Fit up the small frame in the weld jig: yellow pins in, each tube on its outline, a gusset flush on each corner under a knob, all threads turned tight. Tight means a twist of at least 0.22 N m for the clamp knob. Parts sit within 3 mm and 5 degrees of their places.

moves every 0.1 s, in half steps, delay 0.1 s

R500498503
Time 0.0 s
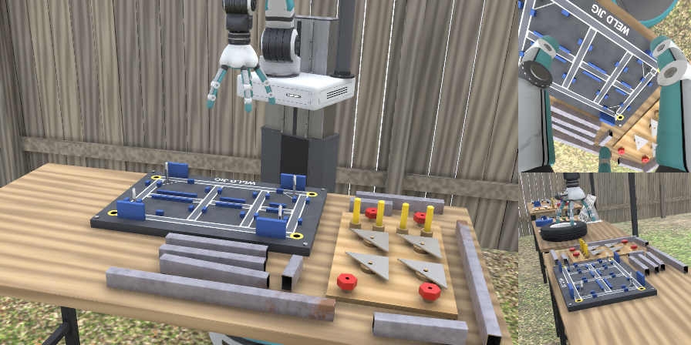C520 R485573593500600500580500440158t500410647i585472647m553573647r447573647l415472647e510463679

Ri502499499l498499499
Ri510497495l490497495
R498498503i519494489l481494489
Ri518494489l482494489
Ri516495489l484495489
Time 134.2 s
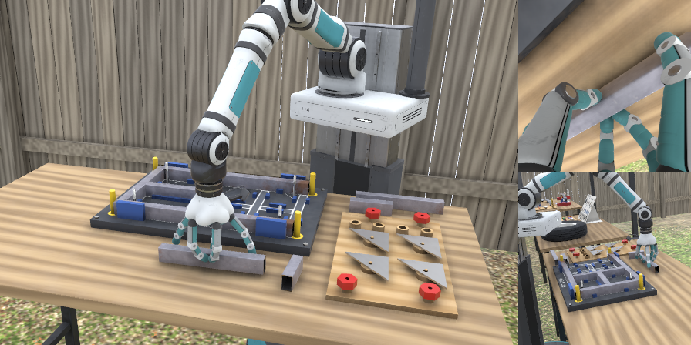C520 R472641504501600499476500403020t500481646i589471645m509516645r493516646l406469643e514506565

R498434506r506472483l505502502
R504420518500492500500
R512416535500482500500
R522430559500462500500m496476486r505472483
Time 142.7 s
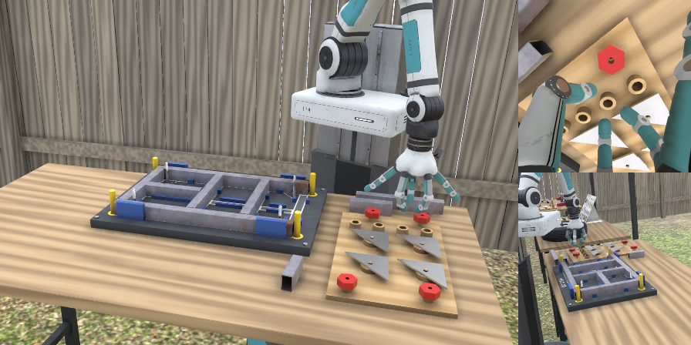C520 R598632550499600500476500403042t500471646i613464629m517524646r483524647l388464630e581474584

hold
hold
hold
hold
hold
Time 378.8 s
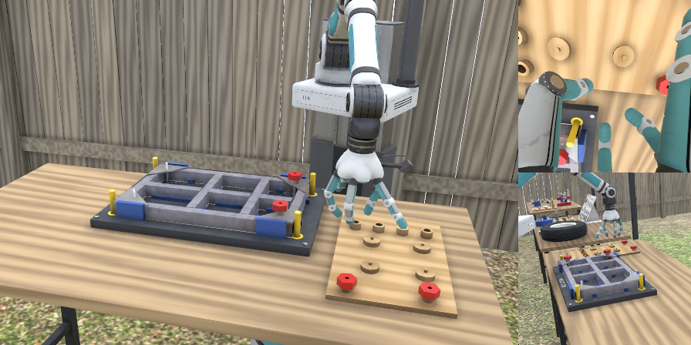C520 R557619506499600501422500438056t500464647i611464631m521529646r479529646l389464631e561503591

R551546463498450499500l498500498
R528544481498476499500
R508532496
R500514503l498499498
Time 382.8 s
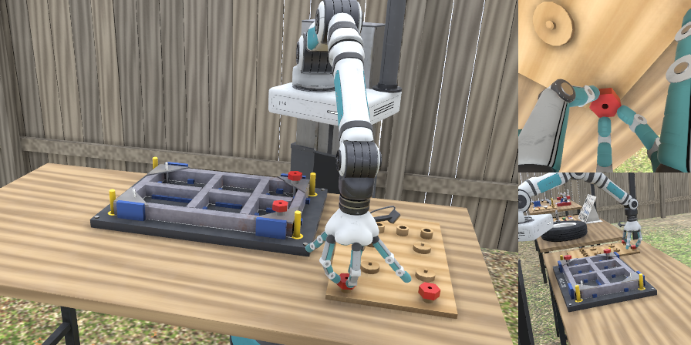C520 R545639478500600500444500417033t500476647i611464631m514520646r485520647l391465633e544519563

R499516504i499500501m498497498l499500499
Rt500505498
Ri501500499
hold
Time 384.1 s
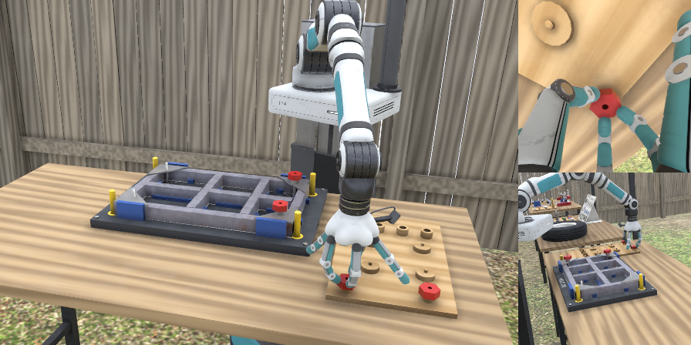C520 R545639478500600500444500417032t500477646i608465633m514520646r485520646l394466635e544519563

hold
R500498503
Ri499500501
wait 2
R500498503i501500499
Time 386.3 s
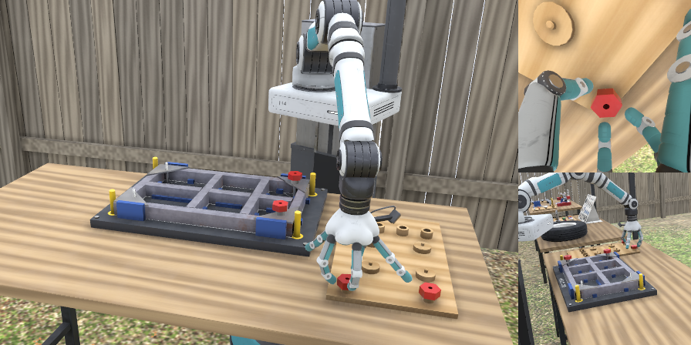C520 R545638479500600500444500417056t500464646i613463629m521529647r479529647l390464632e544518564

R499480502
R499490502
hold
hold
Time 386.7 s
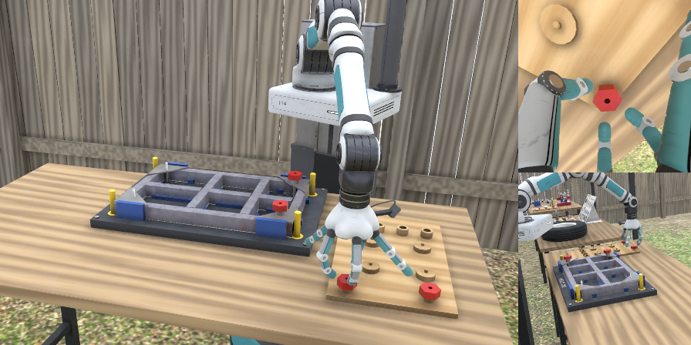C520 R545636479500600500444500417056t500464646i613463629m521529647r479529647l389464631e544517564

R502508501498504499500t500502500m499498500r502498500l498499498
R501518498497506500500t500505500m496495500r504495500
R500524500t500508500m495493500r505493500
R500522503t500510500m493491500r506491500
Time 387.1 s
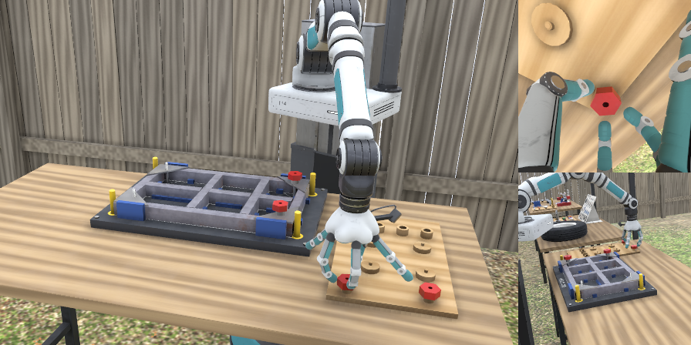C520 R545639478500600499442499418046t500469646i613463629m518525647r482525647l388464630e544519563

R500512503t500504500m497496500r503496500
Rt500504500m497496500r503496500
Rt500506498i499500501m497496498r504495498
Rt500519491i497501503m490486492r510486492l502501502
Rt500529482i494502506m484478484r516478484l505502504
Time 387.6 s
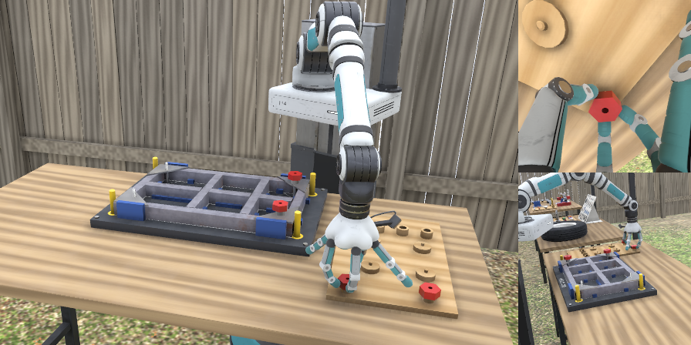C520 R545641478500600499442499418035t500474647i613463629m515521647r485520647l388464630e544520563

Rt500529481i492503507m484478484r516477483l508503506
Rt500527482i493502506r515479484l507502506
Rt500528482i494502505r516478484l504501503
R498494503t500522487i494502505m488481488r513483488l502501501
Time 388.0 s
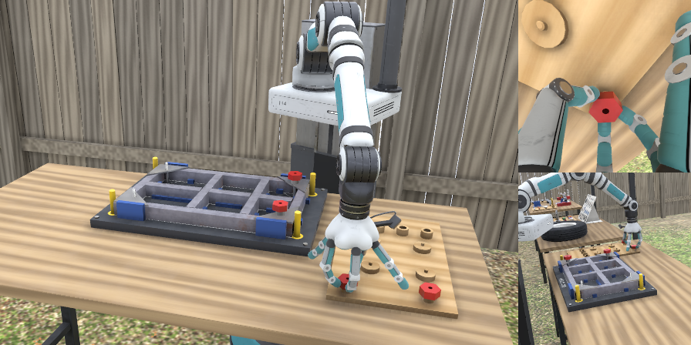C520 R545641478500600499442499418032t500476645i605466636m514520646r486519646l398467639e544520563

R497480505t500520488m489482489r512484489
R491462509500498500500
R468444524500490500500
R444438541500480500500
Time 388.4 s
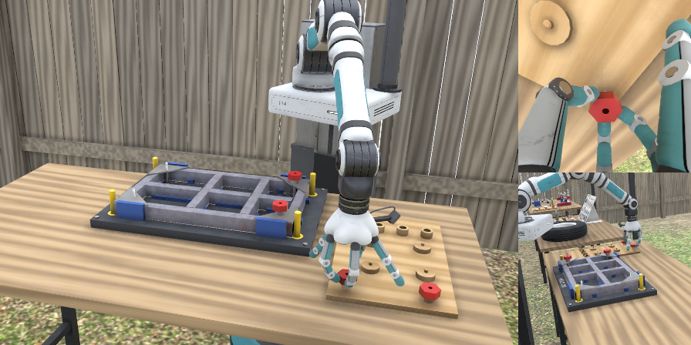C520 R542634480500600499445499416032t500475645i600467640m514520646r486519646l404469643e543514565

R422444555498464499500t500522487m488481488r513484489l496498497
R409454563500450500500t500525485m487479486r515482487
R402464568500442500500t500528482m485477484r517479485
R401470570500436500500t500529480m484476482r517478483
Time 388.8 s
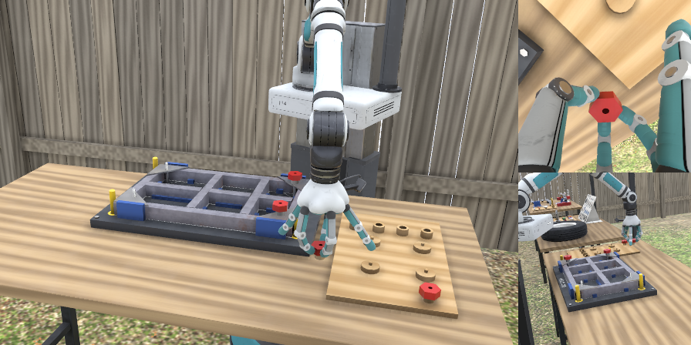C520 R526625491500600498471498404032t500476645i600467640m514520646r486519646l404469643e533499574

R401474570502434501500
R401478570500434503500t500529481
R400482569500436503500
R400484569502436501500
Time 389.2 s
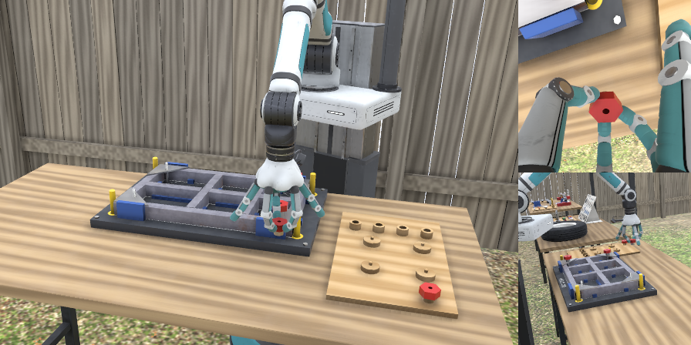C520 R504620506500600498520498402032t500476645i600467640m514520646r486519646l404469643e524490583

R400486569500434500500
R400488571500434500500
R400488571502434501500
R401490570500434503500
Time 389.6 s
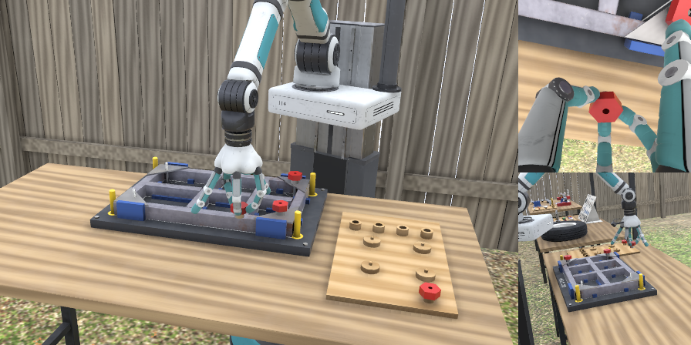C520 R482618521501600499565498424032t500476645i600467640m514520646r486519646l404469643e514486591

R400492569499436502500m485475482
R399494570502436501500
R399496570502434501500
R400496571500434503500
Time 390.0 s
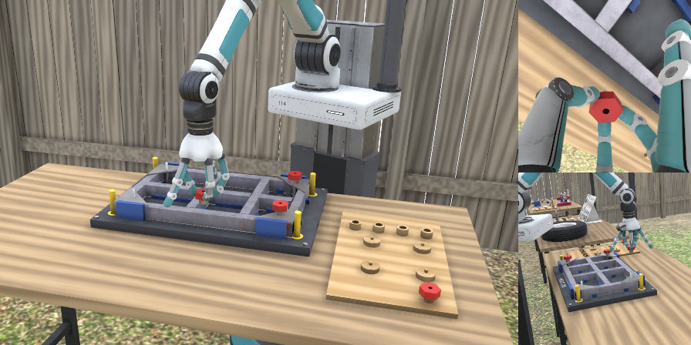C520 R457616538501600500595499470032t500476645i600467640m514520646r486519646l404469643e504486598

R400496571499434502500
R401498570500436500500
R400500569502440501500
R400502569500448503500
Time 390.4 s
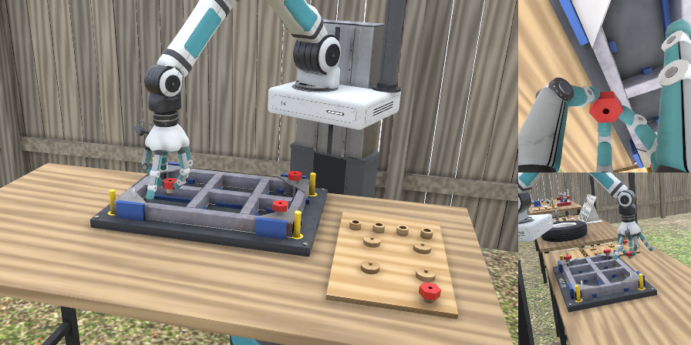C520 R438616552501600500599499512032t500476645i600467640m514520646r486519646l404469643e494488604

R406504566500464503500
R419506558499478502500t500528482m485474482r518479483
R445512539500490500500
R471518521t500526484i499500501m486476484r516480485
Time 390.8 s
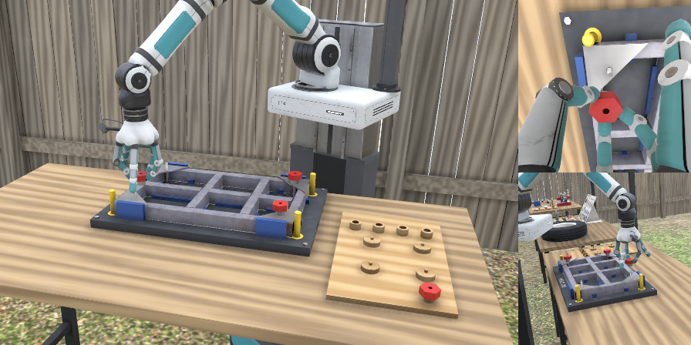C520 R418618565501600500593499536032t500476645i600467640m515520646r487519646l404469643e485493609

R490512507t500521488m488480487r513485489l497499498
R499502504t500520489m489481488r512485490
hold
Ri501500499l496499498
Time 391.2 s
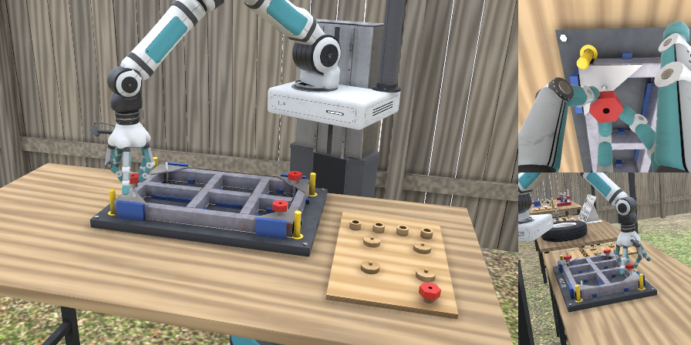C520 R416620567501600500593499536032t500476645i598468641m515520646r487519646l404469643e483495609

hold
hold
R503498500
Rl501501501
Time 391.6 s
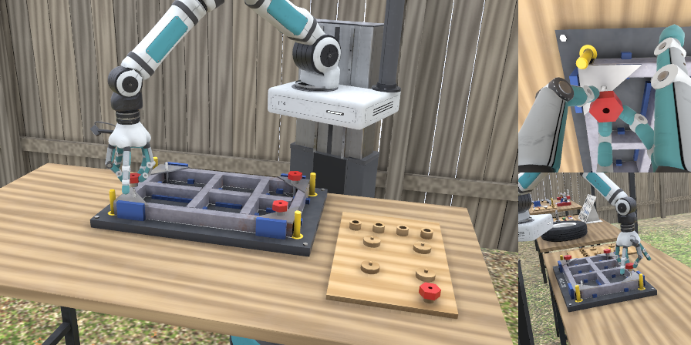C520 R416620567501600500593499536032t500475645i595469643m515520646r487519646l401468641e483495609

R503498500
hold
Rr511485490l499499499
hold
R500500503
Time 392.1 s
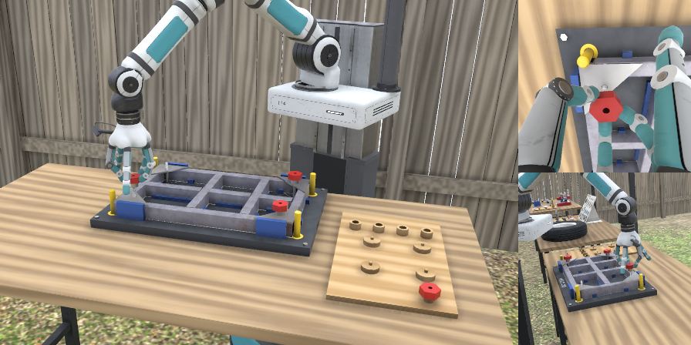C520 R416620566501600500593499536032t500475645i595469643m515520646r487519646l402468642e484495609

R499502502
R500506500
R500508500
R502508501
